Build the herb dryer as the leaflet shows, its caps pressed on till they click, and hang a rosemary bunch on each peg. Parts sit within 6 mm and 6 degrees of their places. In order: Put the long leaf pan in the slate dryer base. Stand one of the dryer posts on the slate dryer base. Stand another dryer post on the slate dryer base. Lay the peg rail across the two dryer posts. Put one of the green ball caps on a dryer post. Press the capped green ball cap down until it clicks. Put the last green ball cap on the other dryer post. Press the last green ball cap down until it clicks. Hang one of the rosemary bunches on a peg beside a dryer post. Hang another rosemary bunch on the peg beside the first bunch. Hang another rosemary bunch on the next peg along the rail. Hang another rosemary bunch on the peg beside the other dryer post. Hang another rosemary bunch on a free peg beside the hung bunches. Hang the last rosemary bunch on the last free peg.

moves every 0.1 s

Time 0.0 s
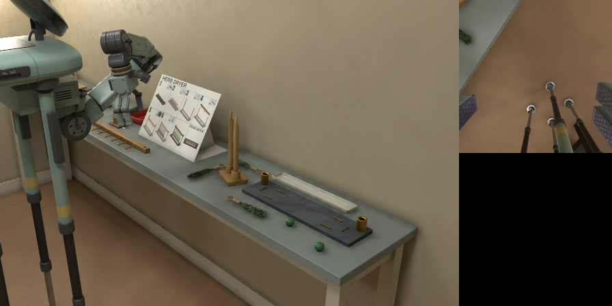C523 R423639644517599502479506402120e421610727

R500500500500500500497
R509506497499500499500
R523515493498499497491
R538525490497498494500
R548532488496498491489
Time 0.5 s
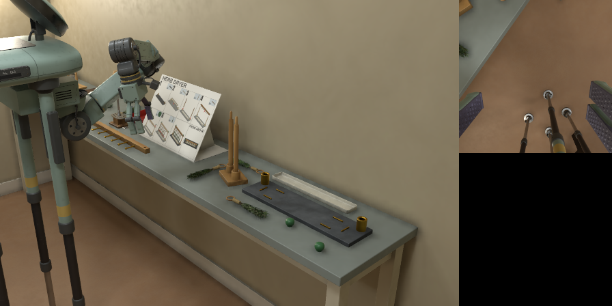C523 R434646641522598500482504402110e423613727

R553536488496498489500e511520504
R554537490496498487486e511522505
R554538495496499484500
R555538500497500480481
R554537507500501477500
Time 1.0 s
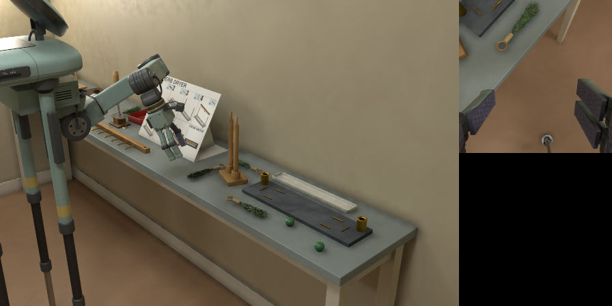C523 R461666638547588496484504401085e427622730

R553536514502503473491
R548531522504505473500
R543527528507507473500
R533520527508508478500
R525514524509508483500
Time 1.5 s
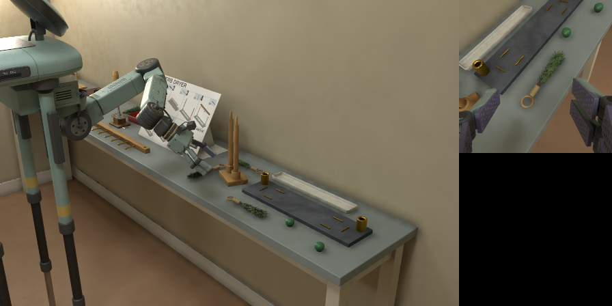C523 R483680650579562497479522405080e423628739

R516507516506505489500
R507503508503502495500
hold
hold
hold
B502498500
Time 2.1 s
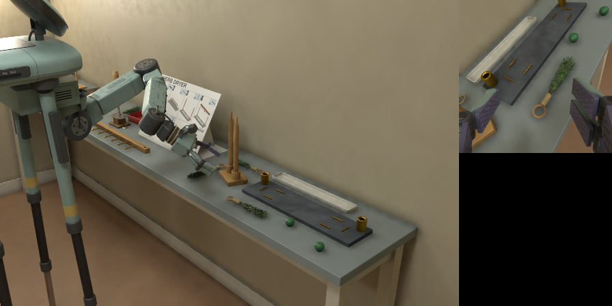C523 R486681653582557497478528406080e421629743

B508492501
B516483502
B525475502
B531468502
B535464503
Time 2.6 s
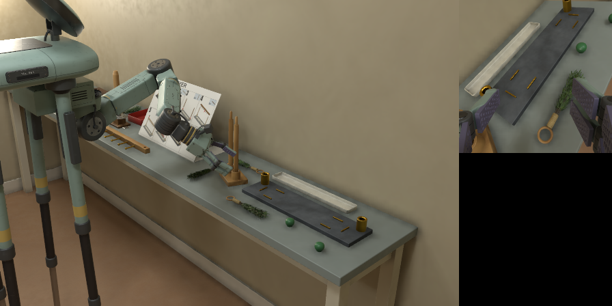C523 R501681653582556498479527406080e433629742

B538461504
B539461504
R500500500 B539461504
B537463503
B531468503
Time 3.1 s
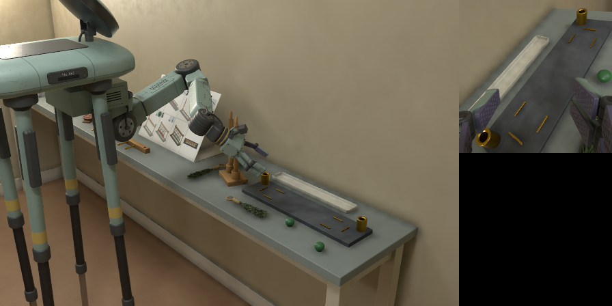C523 R529681653582557499480527406080e460629741

B525474502
B517483502
B509491501
hold
hold
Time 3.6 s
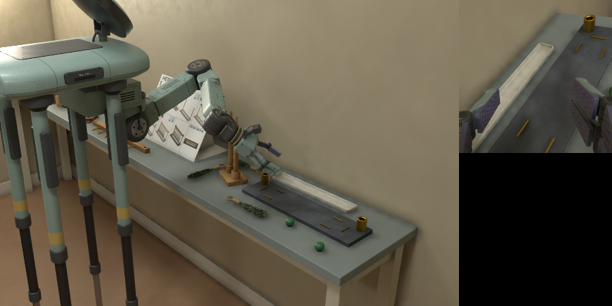C523 R538681654582557499480527406080e471629741

hold
hold
hold
hold
R510501510503506501500
R520503522505512503500
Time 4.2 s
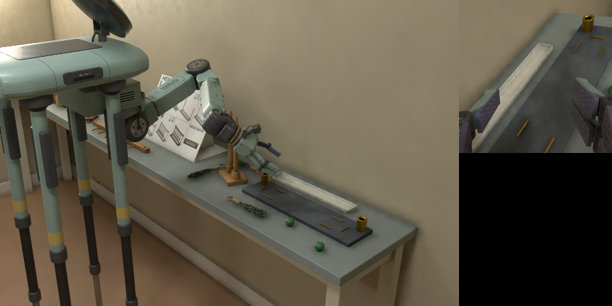C523 R539681654582557498477529407080e469630743

R528504533507516506500
R530503537507518508500e468510528
R527501538506518509500e471510524
R522500537503516510500e476504517
R517500535501514510500e482500511
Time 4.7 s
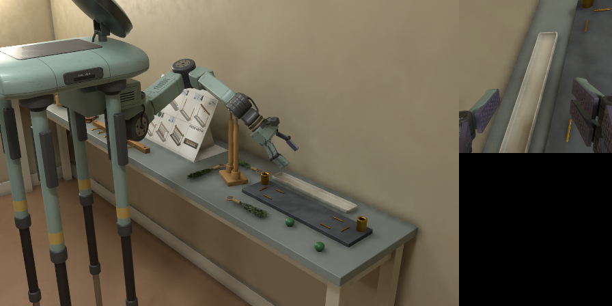C523 R552683673570569481447532421080e454632755

R513502534498512511500e486506510
R510503535495511512500e492519510
R508503534491510513500
R506502530489509514500
R504501524489508513500
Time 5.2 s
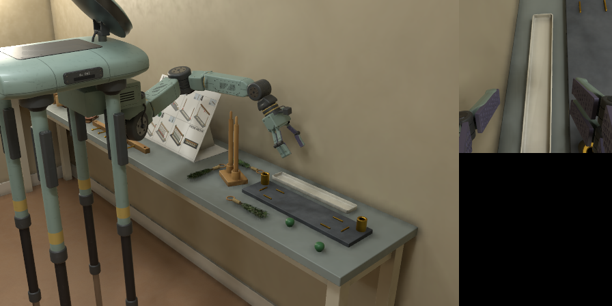C523 R557684690548578461429510431080e450642760

R502500513493505508500
R500501504497502503500
R500500499
hold
R501502498
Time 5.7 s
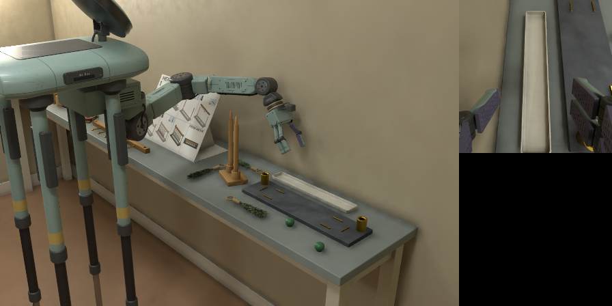C523 R558684694541579454425500434080e451647760

R506513492
R513526484
R518536479
R519539477
R518538478
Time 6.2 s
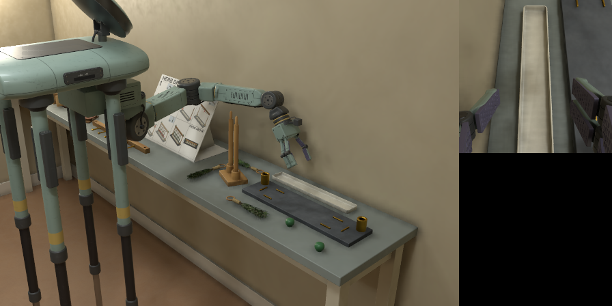C523 R563695687541579454425500434080e459652756

R518537478
R517534480
R515529483
R512523487
R509519490
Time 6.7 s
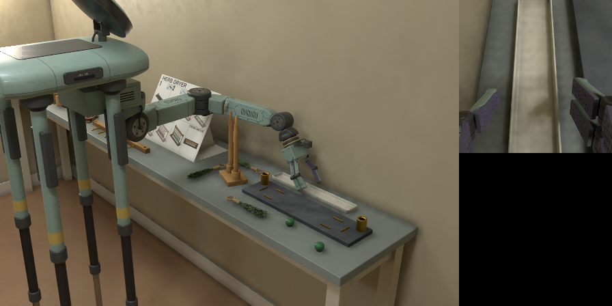C523 R573713676541579454425500434080e469660749

R505511494
hold
hold
R500500500501500500471
R500500500
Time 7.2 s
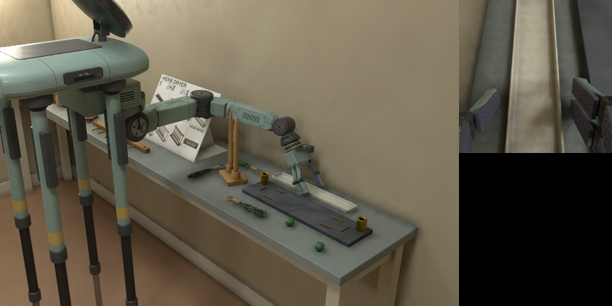C523 R574716675541579454425500434080e471661748

hold
hold
hold
hold
hold
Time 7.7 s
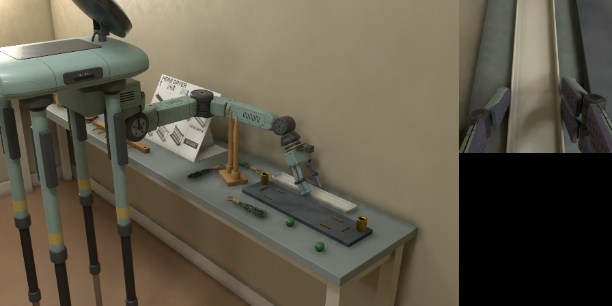C523 R574716675541579454425500434058e471660747

hold
hold
R501501500500500499490
hold
hold
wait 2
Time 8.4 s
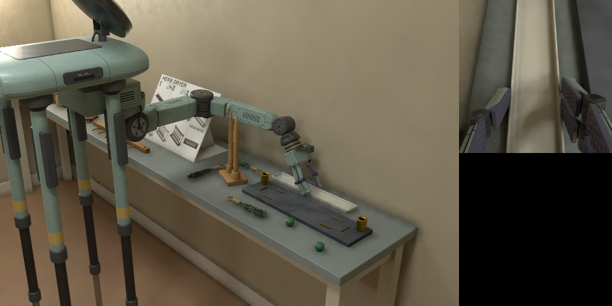C523 R574716675541579454425500434057e471661747

R500490500
R500479500
R499470501500500500500
R495470503
R487469510502499501500
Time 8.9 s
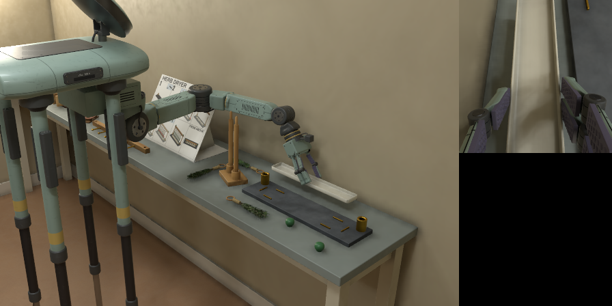C523 R573704676541579455425501433057e470655748

R476468516504498501500
R466467523506498502500
R460469526506498502500
R459473526504498501500
R459476524502499501500
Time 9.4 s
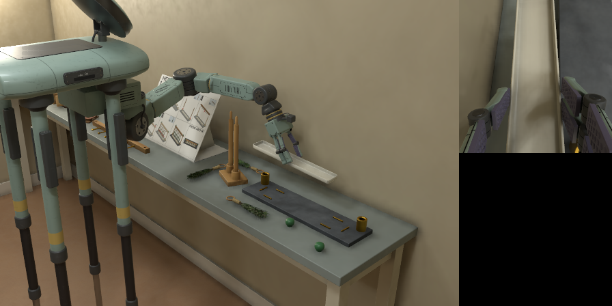C523 R554689687542583464428506431057e455641757

R464481519501500501500
R473487513501501500500
R485494507
R495498502
hold
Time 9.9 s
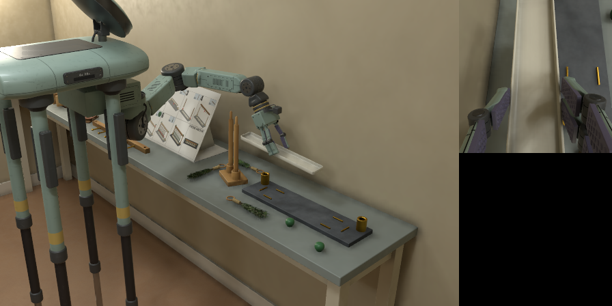C523 R545684692541584464428506431057e443638762

hold
hold
B499498500
B497494500
B495488500
B493483500
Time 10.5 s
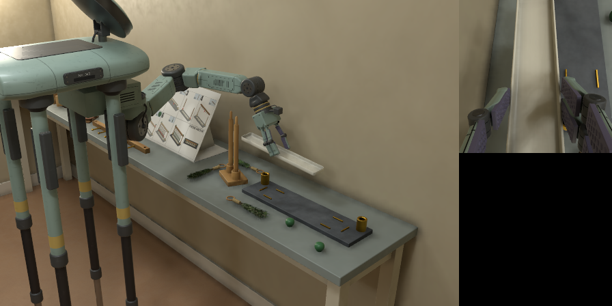C523 R545684690541584464428506431057e444638760

B492478500
B490475500
B489471501
B487467501
B486463501
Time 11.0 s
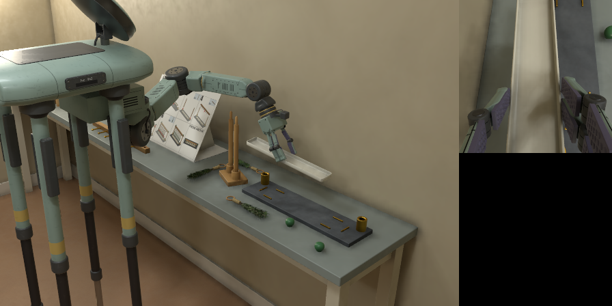C523 R551684677541584464428506431057e449638746

B485460500
B484459500
B483456500
B483455501
B483455501
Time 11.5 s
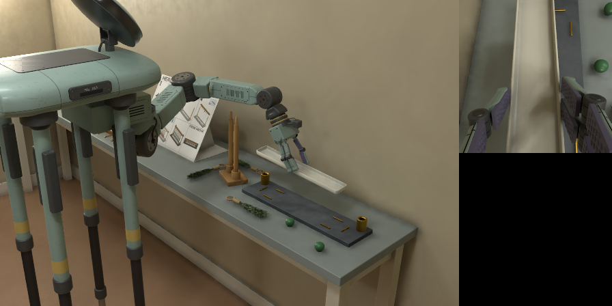C523 R559684655541584464428506431057e457638725

B483455501
B482454500
B482455500
B483457500
B484458501
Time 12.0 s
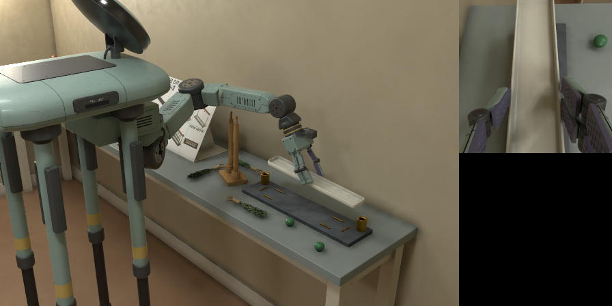C523 R568684632541584464428506431057e466638702

B486461501
B487464500
B488468500
B489472500
B490475501
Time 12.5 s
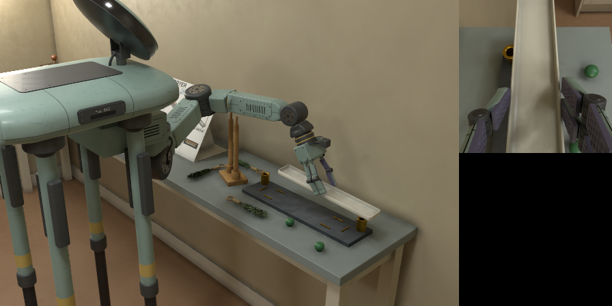C523 R575684614541584465428506431057e473638684

B492479500
B494484500
B496490500
B498495500
hold
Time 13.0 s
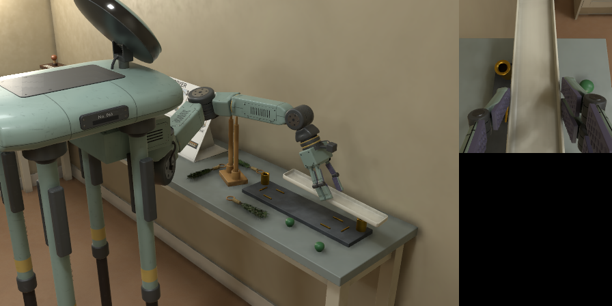C523 R578684607541584465428506431057e476638677

hold
hold
R489499503498501500500
R478499507496501500500
R467499512494502499500
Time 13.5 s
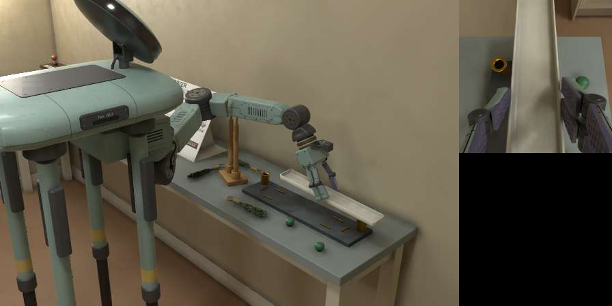C523 R574684608541583462428505431057e472640679

R463499512494503499500
R466501511495503499500
R474500508496502500500
R485500504
R495500501
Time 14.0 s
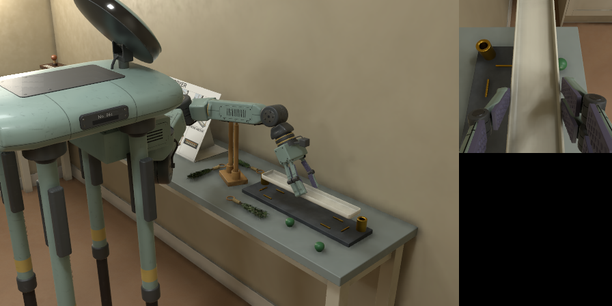C523 R560684613541579454425501433057e455647684

hold
hold
R500508513
R501518527
R501526538
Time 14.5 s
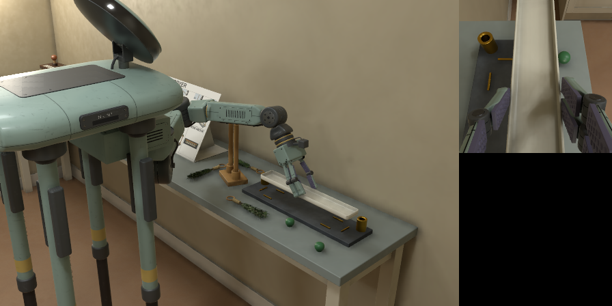C523 R559688618541579454425500434057e453650684

R501528541
R501529543
R501529541
R501526531
R500522520
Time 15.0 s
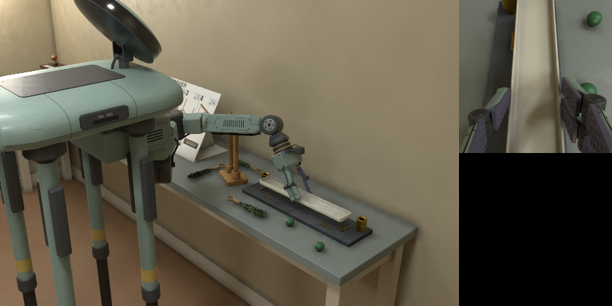C523 R560702638541579454425500434057e447661685

R500518509
R500515503
R500510500
hold
hold
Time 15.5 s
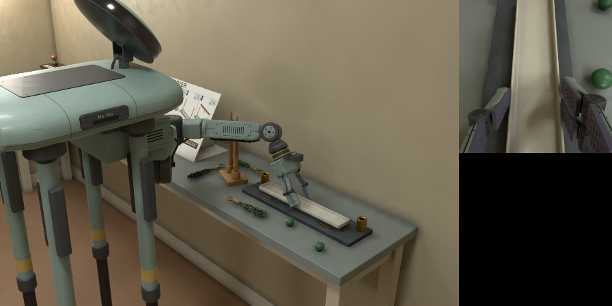C523 R560709640541579454425500434057e446665685

hold
R500500500
R500502500
R500504501
R500505501
R500505500
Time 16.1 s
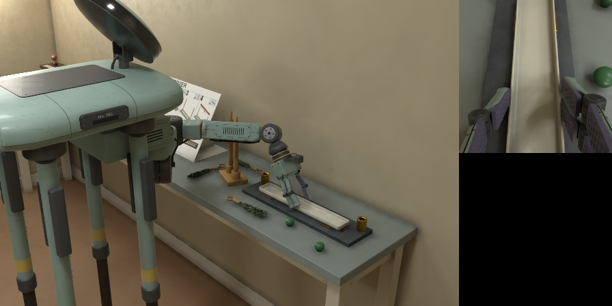C523 R560711641541579454425500434057e446665685

R500505500
hold
hold
hold
R500500499500500500516
hold
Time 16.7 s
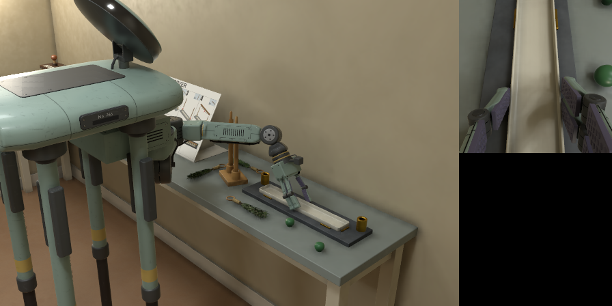C523 R560712641541579454425500434058e446666685

hold
hold
hold
hold
R497495503
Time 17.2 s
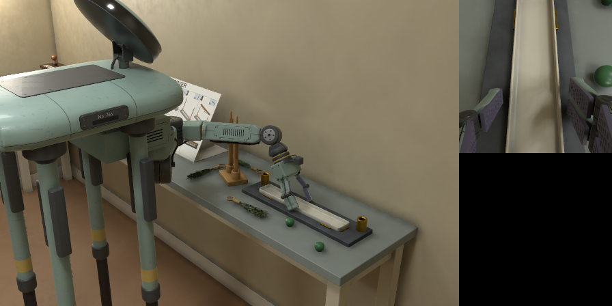C523 R560712641541579454425500434074e446666685

R492486509
R488477514
R486474515501499500500
R482472516504494501493
R475470517507486502500
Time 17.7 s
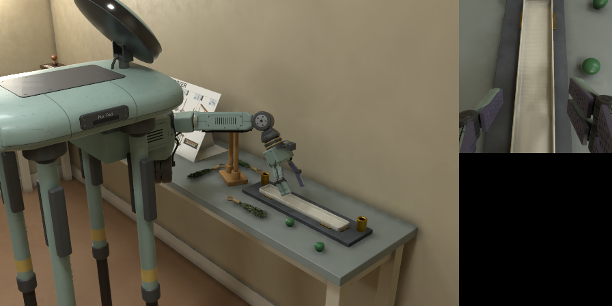C523 R553700648543581460429502429074e439660685

R468467519510479501489
R465467519511475500500
R462467519511473499485
R461466520509472498500
R459465522507472497480
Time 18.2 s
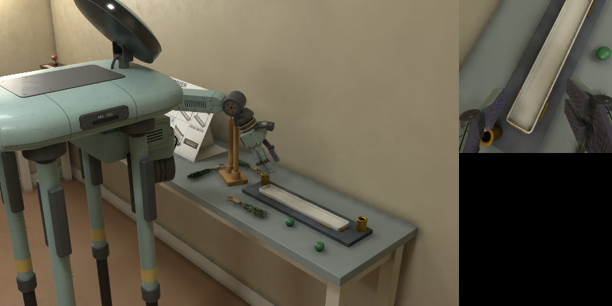C523 R533682657554584498468518407064e414637678

R457465525504472496500
R456465526501473496486
R455465527498473495500
R454466527496475494500
R454467528494476493500
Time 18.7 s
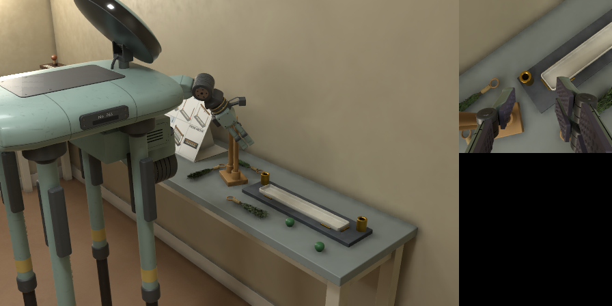C523 R510664671556579524516518403046e388628659

R454467530492476492500
R458470531492478492500
R463473531492481492500
R471478527494485493500
R481486519496490494500
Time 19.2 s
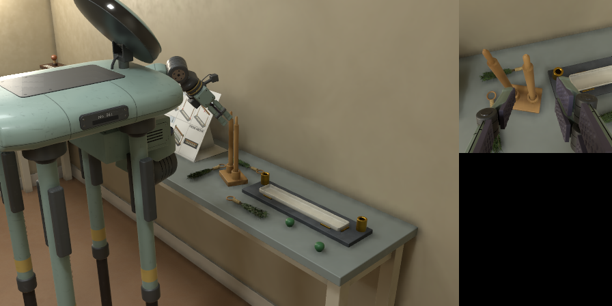C523 R491650685557575533549502413046e373632644

R491494508
hold
hold
hold
hold
R509512505
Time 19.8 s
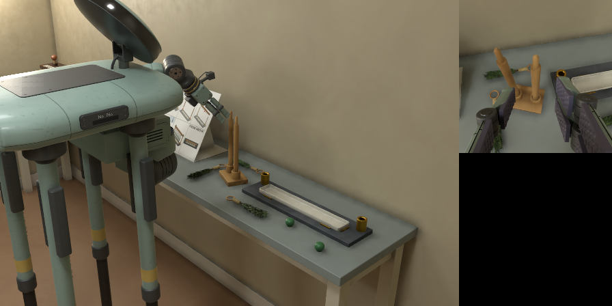C523 R490650686558574534550500414046e371633643

R517524510
R521530512499501501500
R520528512
R519525511
R516521509
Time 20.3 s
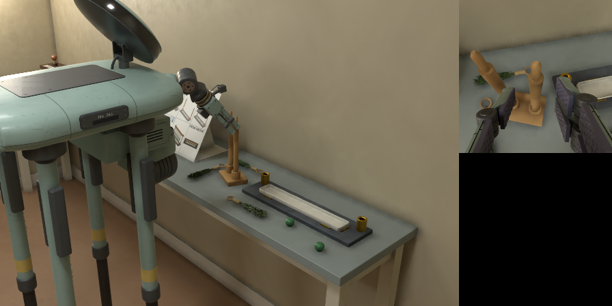C523 R500664692557575533550500413046e377634651

R514518507
R512516506
R511515506
R510513506
R507509504
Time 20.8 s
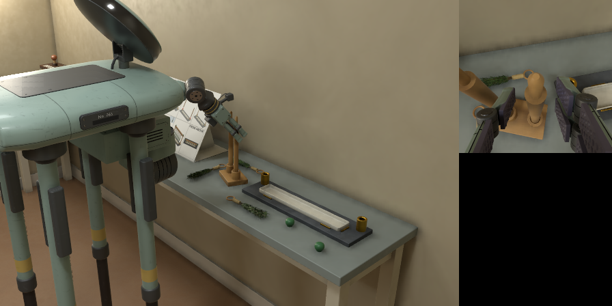C523 R505671695558575533550500413046e382635657

hold
R500500500
R499499500500500500466
hold
hold
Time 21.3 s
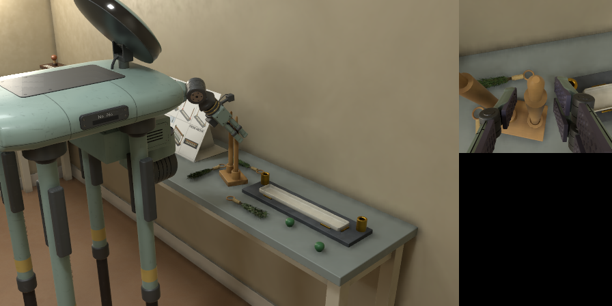C523 R506672695558575533550500413042e382636657

hold
hold
hold
hold
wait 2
R500500500501500500494
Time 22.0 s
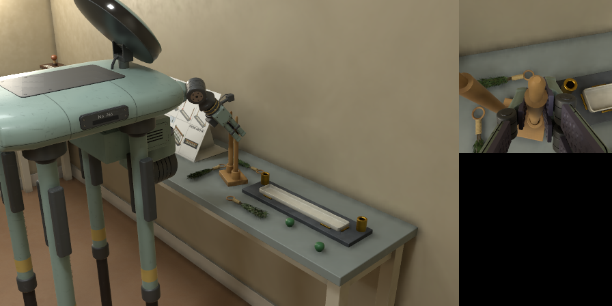C523 R506672695558575533550500413017e382636657

hold
hold
hold
hold
hold
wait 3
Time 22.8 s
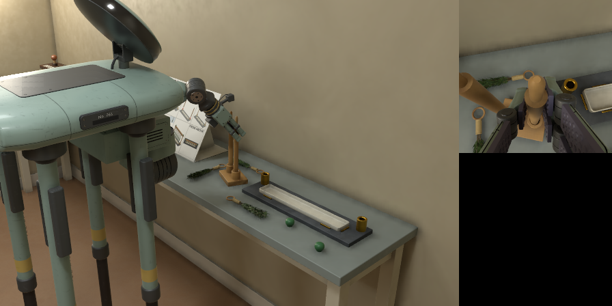C523 R506672695558575533550500413016e382636657

R500488500
R500475500
R500469500500500500500
R502471499500501500500
R509477493500502500500
